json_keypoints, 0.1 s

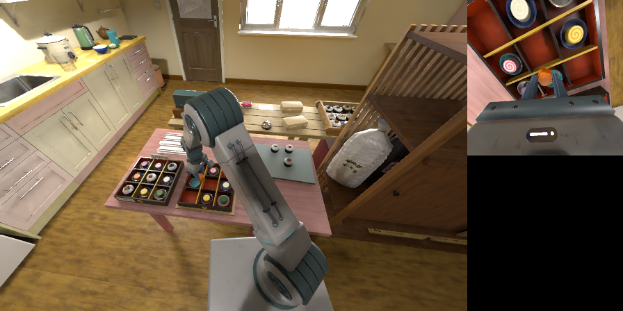R 483 289 888, -1 0 -100, -87 49 1, 30. Base. Camera 2 147 1570, 66 -4 -75, -5 -100 0
{"arm": {"points": [483.8, 288.7, 1007.9, 504.4, 276.6, 887.7, 461.1, 300.8, 888.1]}, "base": [0.0, 0.0, 0.000]}

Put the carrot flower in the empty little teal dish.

{"arm": {"points": [482.5, 321.5, 1000.7, 503.1, 310.0, 880.5, 460.0, 334.0, 880.9]}}
